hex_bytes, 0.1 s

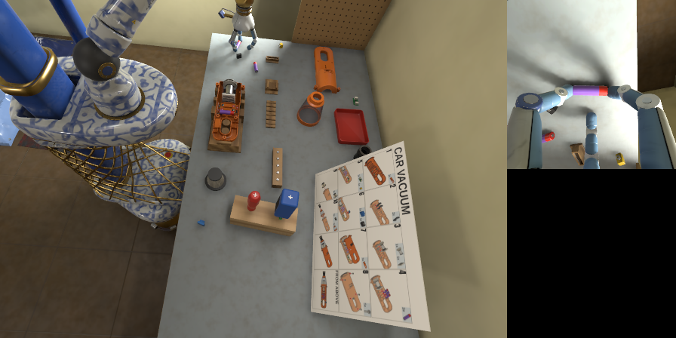R 17 787 981, 0 100 0, 72 0 69, 52, tips 0 -38 146, 29 18 146, -26 15 145. Base. Camera 1582, 8 90 44, 100 -8 0

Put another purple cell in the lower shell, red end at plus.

7FD7FF7F7800800800C4280080080080080080080E7F87FD800800800
